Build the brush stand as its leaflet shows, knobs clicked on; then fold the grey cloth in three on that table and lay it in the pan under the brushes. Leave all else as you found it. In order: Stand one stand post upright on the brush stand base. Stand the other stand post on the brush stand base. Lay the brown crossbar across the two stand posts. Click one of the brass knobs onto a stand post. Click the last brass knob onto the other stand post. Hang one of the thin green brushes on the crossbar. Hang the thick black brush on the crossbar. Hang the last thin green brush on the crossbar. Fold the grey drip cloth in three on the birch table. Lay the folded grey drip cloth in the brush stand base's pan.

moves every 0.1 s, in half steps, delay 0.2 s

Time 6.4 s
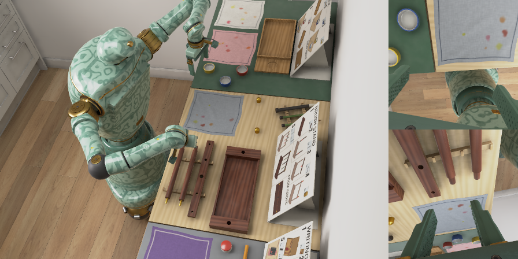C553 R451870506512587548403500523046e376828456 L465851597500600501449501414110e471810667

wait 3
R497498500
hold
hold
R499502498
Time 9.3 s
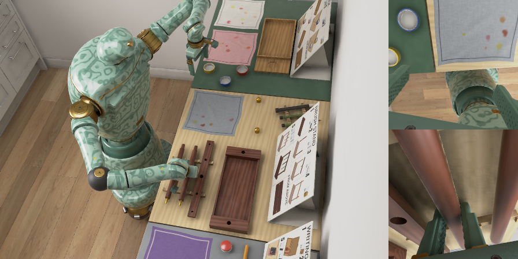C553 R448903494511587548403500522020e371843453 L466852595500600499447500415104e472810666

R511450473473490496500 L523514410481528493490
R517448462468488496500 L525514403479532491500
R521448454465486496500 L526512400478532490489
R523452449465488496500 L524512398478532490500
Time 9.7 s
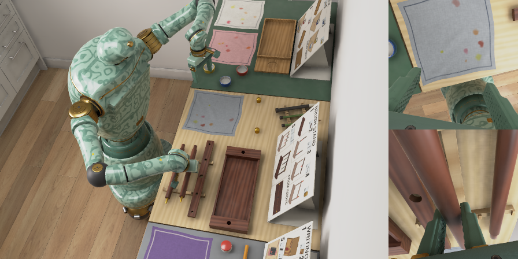C553 R451893489511594533401506516020e374834454 L471854577504599488431494428083e478813654

R524454448465488496500 L524512398477530491490
R527454446465488496500 L524512398477532491500
R529456444465488496500 L523512400477532491489
R530460446465488496500 L523514400478532490500
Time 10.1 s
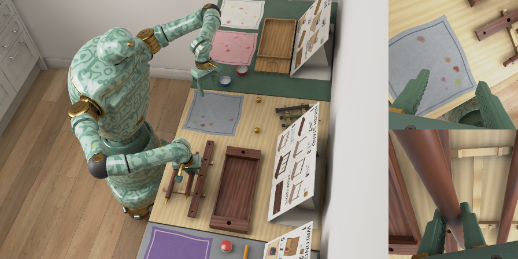C553 R456884477513599509401512504020e378824457 L476857555505596472416489447062e483820641

R530462446465488496500 L523512400478530490495
R529466444465488496500 L523512400477530491500
R530466443464488494500 L523512400475532489500
R532468445464486494500 L522512403477532488500
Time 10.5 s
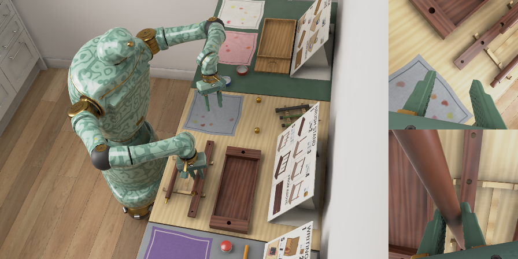C553 R463875464516597483402515490020e382817461 L481861532501589455405487472046e485829627

R533470446465486496500 L521512401478532490500
R533472446465488496500 L521512401478530490500
R533474446465488493500 L521512401478530490500
R533476446465488493500 L521510401477532491500
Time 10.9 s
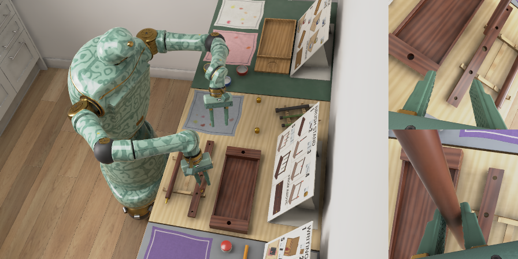C553 R470869452522589461404514477020e386813464 L485863511495582443400492496046e484839613

R533478446465488496500 L521510404477530491500
R534480448465486496500 L518510419481524490500
R536482449465486496500 L512508437485518492500
R536484449465488493500 L504504465490512495500
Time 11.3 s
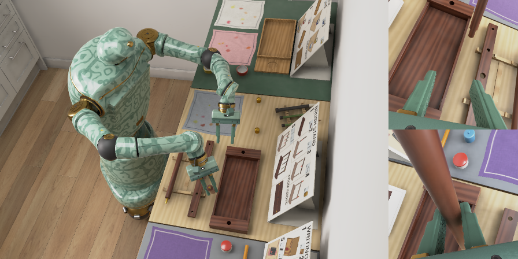C553 R477865442529578444406511467020e389813467 L489865494487575435401497516046e478844597

R537486448465488493500 L501500489
R536490449465486496500
R534496450465486496500
R524508464475490495500
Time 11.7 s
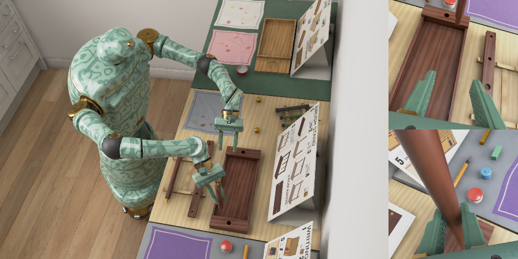C553 R486862429538559428411503455020e393815469 L490866489485572433402500521046e476845592

R514518480485494497500
R506514492
hold
R498500501499500498500
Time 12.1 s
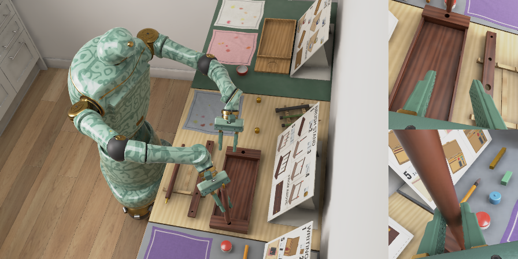C553 R489865425542550424413500452020e395820469 L490866489485572433402500521046e476845592

hold
hold
hold
hold
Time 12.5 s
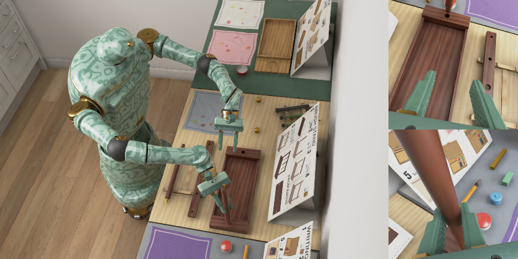C553 R489865425542550424413500452020e395820469 L490866489485572433402500521046e476845592

L498496501
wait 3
R498502504
R501506507
R502510509
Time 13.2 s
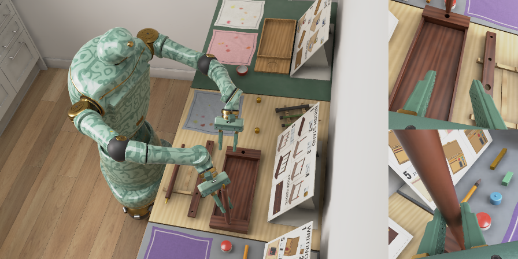C553 R489866425542550424413500452020e395820469 L490866489485572433402500521046e476845592

R501510507498500501500
R498512504
R498514501
R498520501
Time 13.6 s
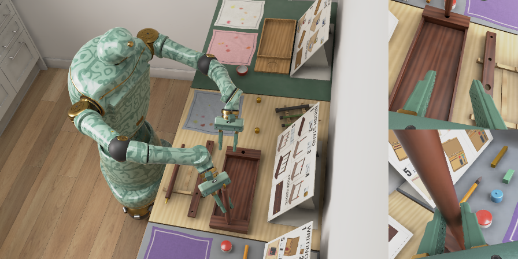C553 R489868426542550424413499452020e396821470 L490866489485572433402500521046e476845592

R498526501
R498524501
R498518501
hold
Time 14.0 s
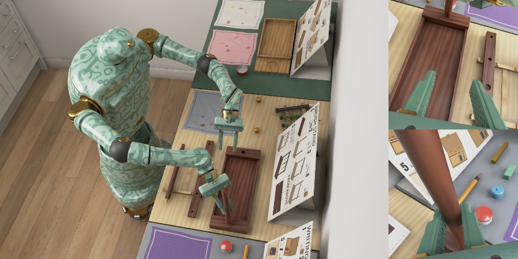C553 R489873427542550424413499452020e397824470 L490866489485572433402500521046e476845592

R498502501
hold
hold
R500500500501500502522 L477508517507500499500
R497498503 L453518534516500497500
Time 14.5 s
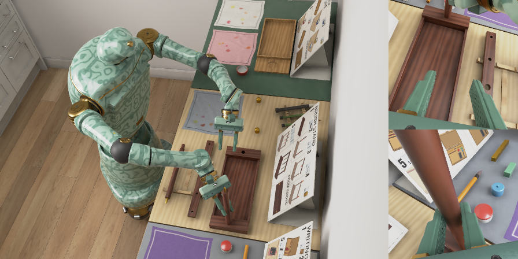C553 R489874427542549424413499452020e397824470 L490866489485572433402500521046e476845592

R490488516 L430526551523500493500
R482476531500498500500 L417532562530502493500
R475474539502492506500 L409534569533502493500
R474480538503484513500 L406536569533502493500
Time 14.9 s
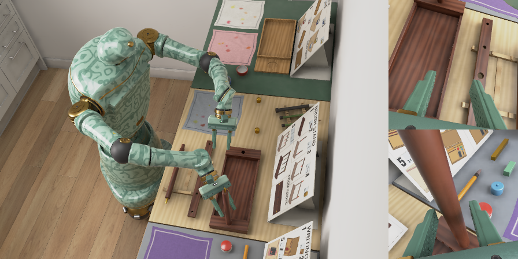C553 R488873429542550424413499451042e395821469 L479870497488580442402500521046e479845599

R475490529504478517500 L406538569533502493500
R474500519505474519500 L407536570535502494500
R471508509507474520500 L407536570535502494500
R467514504507474520500 L409534569535504494500
